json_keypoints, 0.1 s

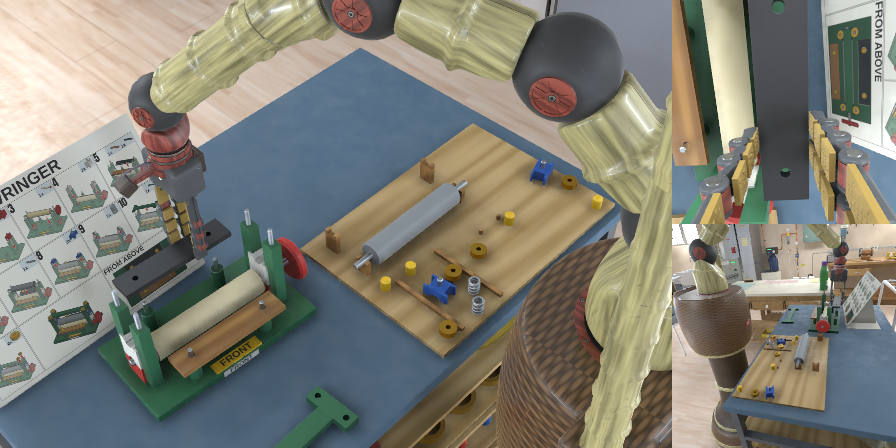R 695 249 1019, -1 0 -100, 100 -6 -1, 43. Base. Camera -245 782 2110, 52 -47 -71, -70 -71 -4
{"arm": {"points": [696.5, 249.5, 1138.7, 664.1, 250.8, 1019.0, 726.8, 247.2, 1018.4]}, "base": [0.0, 0.0, 0.000]}

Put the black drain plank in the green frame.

{"arm": {"points": [694.9, 247.2, 1102.7, 667.8, 248.7, 982.7, 721.8, 245.6, 982.7]}, "base": [-0.1, -0.1, 0.000]}
